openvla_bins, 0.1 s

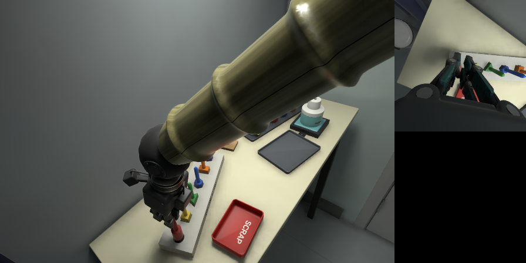R -71 190 537, -10 69 72, 48 -60 64, 10. Camera 1397, -13 -77 -63

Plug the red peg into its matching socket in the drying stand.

128 129 129 128 125 126 1
